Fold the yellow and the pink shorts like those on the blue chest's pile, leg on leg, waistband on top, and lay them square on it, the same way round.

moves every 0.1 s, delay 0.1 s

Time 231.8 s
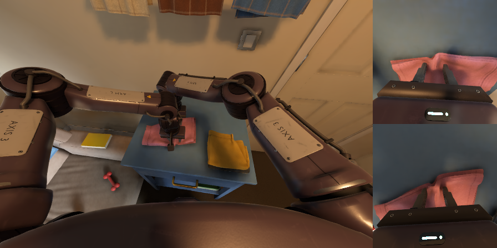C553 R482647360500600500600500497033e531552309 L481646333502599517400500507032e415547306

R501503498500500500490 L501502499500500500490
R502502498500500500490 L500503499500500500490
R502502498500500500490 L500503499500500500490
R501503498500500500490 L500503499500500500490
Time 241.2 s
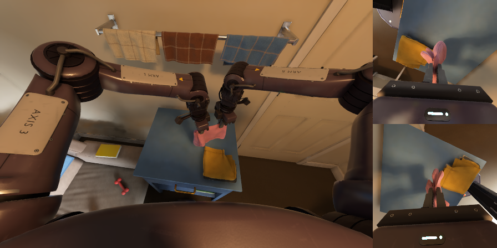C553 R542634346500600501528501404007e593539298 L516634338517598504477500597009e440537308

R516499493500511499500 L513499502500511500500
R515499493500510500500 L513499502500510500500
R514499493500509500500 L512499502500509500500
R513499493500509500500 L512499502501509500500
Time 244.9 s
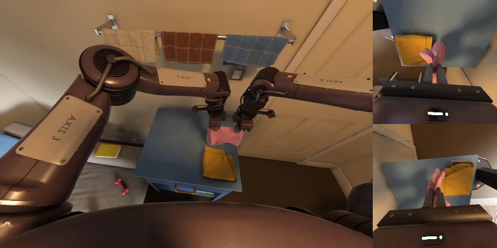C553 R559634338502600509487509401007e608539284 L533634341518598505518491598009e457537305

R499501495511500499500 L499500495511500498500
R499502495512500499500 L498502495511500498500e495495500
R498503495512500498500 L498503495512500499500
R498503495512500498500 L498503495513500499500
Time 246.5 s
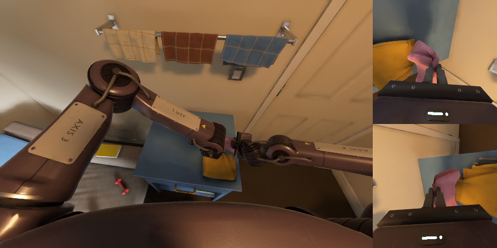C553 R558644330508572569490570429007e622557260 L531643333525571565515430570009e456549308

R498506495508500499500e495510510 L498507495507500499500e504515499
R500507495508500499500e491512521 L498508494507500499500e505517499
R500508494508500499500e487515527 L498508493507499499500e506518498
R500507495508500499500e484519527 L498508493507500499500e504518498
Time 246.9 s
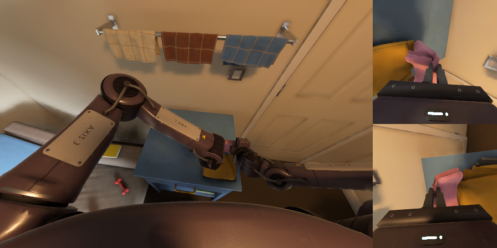C553 R558647328509564576491577437007e619562268 L531647331526563573513423562009e458556307

R500507494508501499500e484522523 L499508493507500499500e504518498
R499506494507501499500e485523517 L498508494506500499500e503516498
R498506494506500499500e488521512 L498507494505500499500e502513498
R498506495505500499500e491518506 L498506495504500500500e502511499
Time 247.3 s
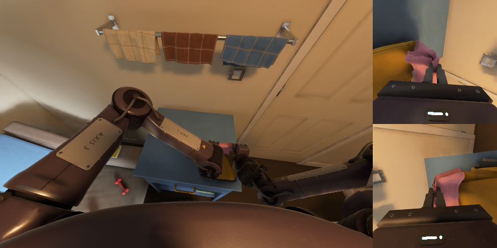C553 R558651326510556582492583444007e613572275 L531651329527556578512417555009e458563306

R499504496504501500500e493514502 L499504496503500500500e501509498
L499502497
R499500499
hold
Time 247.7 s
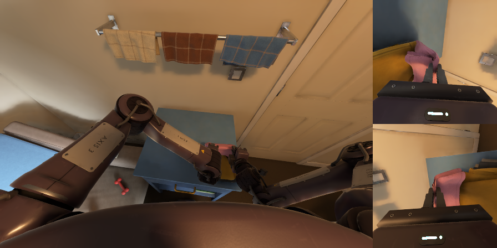C553 R558653325511553584492585448007e611576276 L531653328527553580512415552009e458566306

hold
hold
hold
hold
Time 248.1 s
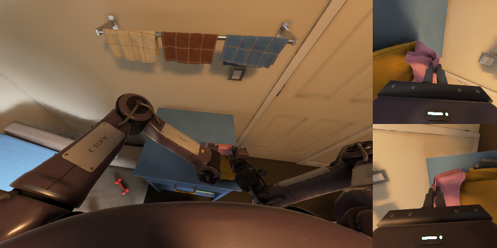C553 R558653325511553584492585448007e611576276 L531653328527553580512416552009e458566306

hold
R499499501501500499500 L500499502501500500500
R499499503e503500496 L500500505e499500500
R499499505501500500500e504500493 L500500506501500499500e497500500
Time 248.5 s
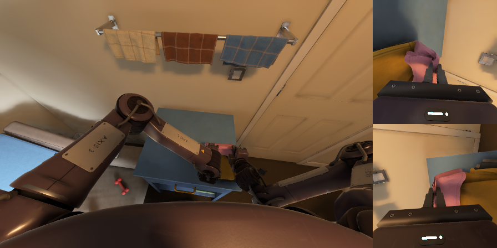C553 R558653326511552585492585448007e611576275 L531653329527553581512415551009e458566306

R499499505502500500500e504500494 L499500505501500499500e499499501
R499500505e503500495 L499500505502500500500e500500501
R500501505e501501496 L500501505
R499502504501500499500e502501496 L500502504e500500500
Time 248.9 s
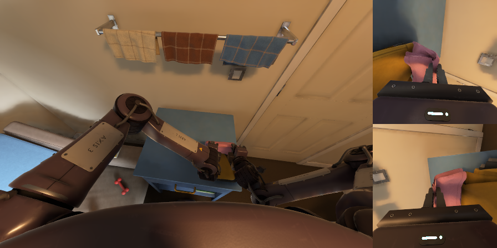C553 R558653329511550586492586450007e612577273 L531653332527551582512414550009e457566306

R499502503502499500500e501503496 L500502503501500499500e499501500
R499503501e501504496 L499503501e499501500
R499503499501500500500e500505496 L499503500501500500500e500503499
R499505497e499506497 L498505498501500500500e500504499
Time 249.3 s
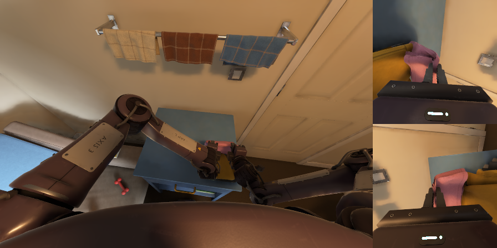C553 R558655330511549586493587451007e612579271 L532655333527550582511414549009e457567306

R498507496501500500500e498508498 L498507497502500500500e502506498
R498508496502500500500e497510497 L499509496e503507498
R498509494e497510496 L499509494e503507498
R498508493e498509496 L498508493e502506498
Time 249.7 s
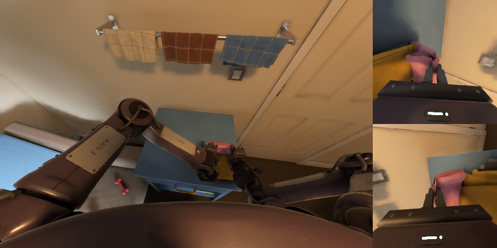C553 R558660328510548587492588453007e611583270 L531659331527549583511413547009e457570305

R498507493e498508496 L498507493e501506498
R498506492e499508495 L498507491e501506498
R498505489e499508494 L498505489e502506498
R498504487e499509491 L498504487e501506498
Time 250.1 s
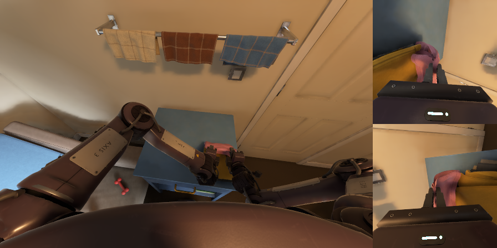C553 R558662325511548587493588453007e610587268 L531662328527549583511413547009e458573305

R497503486e500509488 L498504486
R497503485e500509487 L497504485
R497504485e500509487 L498503485
R498504485e500509486 L498504486
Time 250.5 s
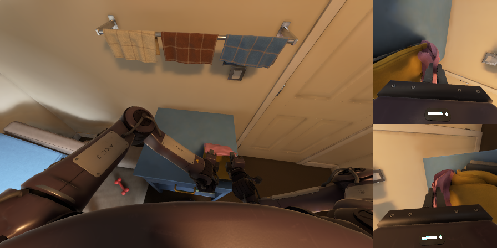C553 R557664320511548587492588453007e610591262 L530664322527549583511413548009e458576304

R498504486e500508486 L498504487
R497504487e500507486 L497504487
R497504487e501506486 L497504487
R498504487499500500500e501505487 L498504487499500500500
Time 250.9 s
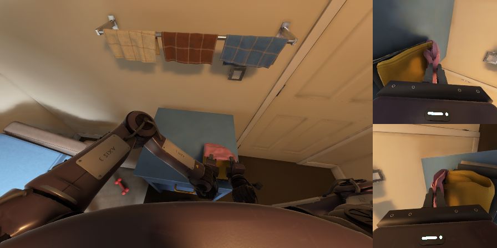C553 R556666314510548587492588453007e610595256 L530666317527549583511413548009e458580302

R498503487e501504487 L498503487
R498503487e500504487 L497503488
R498503488e500504488 L497504488
R498503489e500504489 L498504488
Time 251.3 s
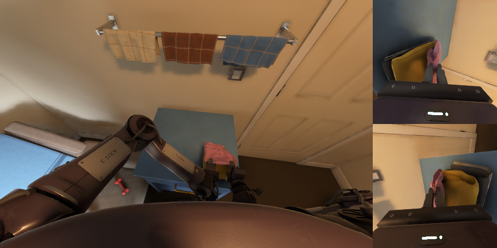C553 R556668309510549587492587452007e610597250 L529668312527550582512413548009e458582301

R498503489e499504489 L498503489
R498503490e499504489 L498502490
R498503490e499503490 L498503491
R498503491e499503491 L498503491
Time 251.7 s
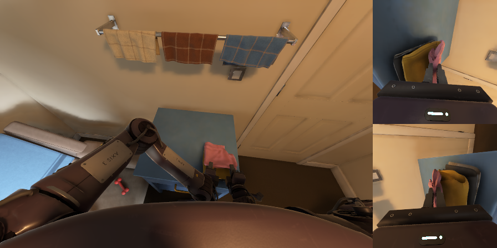C553 R555670305510549587492587452007e610599245 L528670308527550582512413548009e459585300

R498502492e499502492 L499502492
R498502492e500502493 L499502492
R499501493e500502493 L498502492
R499501493e500501493 L498502493
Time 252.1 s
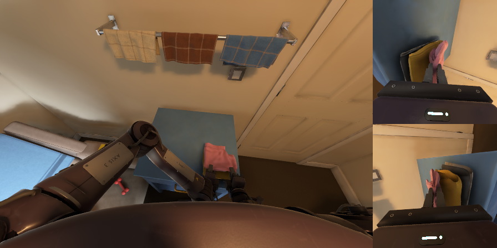C553 R555671302510549587492587452007e609600242 L528671305527550582512413548009e459587299

R498501494e499501494 L498501494
R498501496e499501496
hold
hold
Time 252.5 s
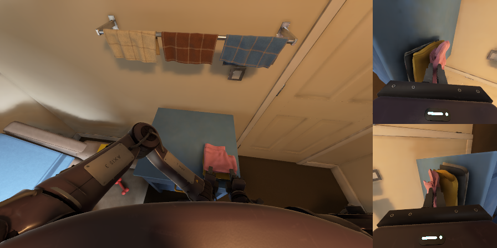C553 R555672301510549587492587452007e609600240 L528672304527550582512413548009e460587298

hold
hold
L500499499
L500499500
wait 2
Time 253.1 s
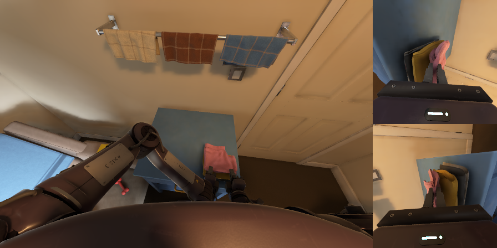C553 R555672301510549587492587452007e609600240 L528672304527550582512413548009e460587298

hold
R499500498499500500500 L498500497499500500500
R499501496e500500495 L498501495
R498501495e499501492 L498502494
R498502494e498502492 L497502493
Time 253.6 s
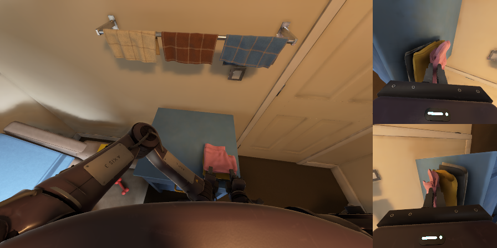C553 R555672300510550586492587451007e609600238 L528672303527551582512414549009e459588298

R498502494e498502493 L497502493
R497502493e498503493 L498503493
R498502493e498502493 L498503494
R498502494e498502493 L498502494
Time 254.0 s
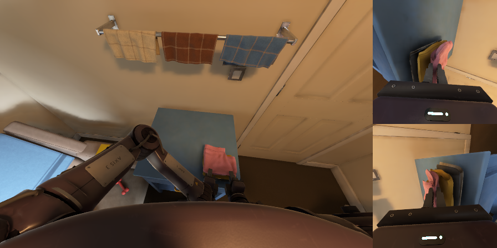C553 R554673297510550586492587451007e608601235 L527673300527550582512414549009e460589297

R498502495e498501492 L498501494
R498501496e498501493 L498501495
L498501497
R499500498
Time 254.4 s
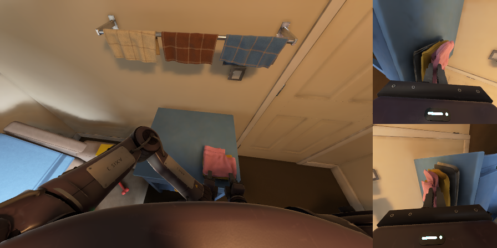C553 R553674296510550586492587451007e607602232 L527674299527550582512414549009e460590297

hold
hold
R499499499500501500517 L499499499500500500515
hold
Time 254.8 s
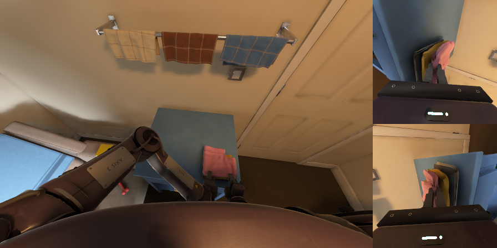C553 R553674296511550586492587451007e607602232 L527674299527551582512414549009e460590297

R499499499500500499500
hold
R499499499500500500500
hold
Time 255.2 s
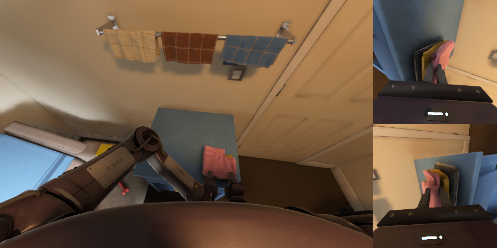C553 R553674296511550586493587451024e607602232 L527674299527551582512414549009e460590297

hold
hold
hold
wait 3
R499499494 L499499494500500499500
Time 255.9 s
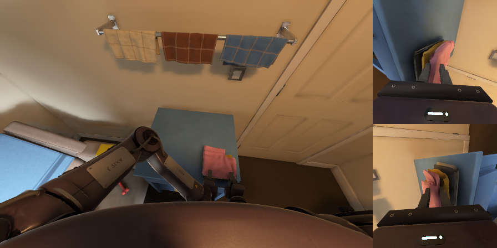C553 R553674296511550586492587451024e607602232 L527674299527551582512414549024e460590297

R498499488e500499491 L498499488
R497499484499500501500e500497485 L498498484499500500500
R497498482498500501500e501496484 L497498483
R498497483498500500500e502495485 L497498483498500500500
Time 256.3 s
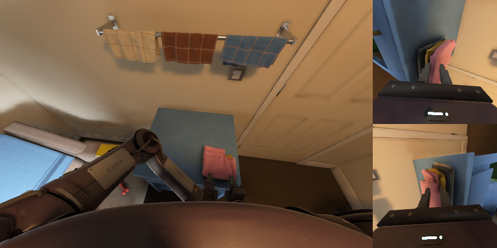C553 R553674290510551585492586449024e607601227 L526674293527551581511414550024e459593295

R498497485497500500500e502494485 L498497484496500500500
R498496487496500500500e503493488 L498496487495500500500
R498494489495500500500e505492492 L498495490495500501500
R498491491493500501500e507489493 L498491491494500501500
